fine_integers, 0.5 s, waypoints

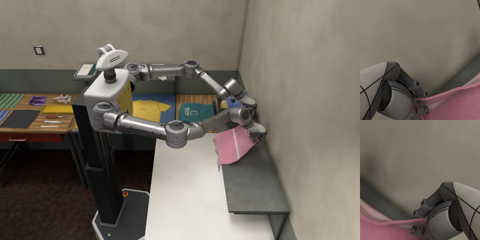R 877 -75 480, 5 1 -100, 98 21 5, 0, tips 18 46 133, 28 57 136, 6 59 136, -11 51 132. L 843 144 481, 6 0 -100, -100 -2 -6, 0, tips 18 -47 133, 31 -56 136, 7 -56 136, -11 -51 131. Base. Camera 649 -1256 1485, -13 79 -61, 99 16 0
87739,-7507,47999,19556,24194,655,0,1792,4617,13303,2779,5692,13565,624,5879,13599,-1117,5095,13154,84263,14390,48134,-22090,21755,-593,0,1804,-4713,13343,3100,-5566,13578,728,-5612,13593,-1116,-5101,13126,0,0,0

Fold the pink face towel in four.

88561,-7364,48893,19492,24129,787,0,2088,7396,11904,2103,3967,12710,557,4839,13074,-1118,5092,13156,85026,14477,49015,-21968,21643,-807,0,2117,-7607,11822,2047,-3782,12718,531,-4552,13009,-1118,-5116,13133,20,3,-3
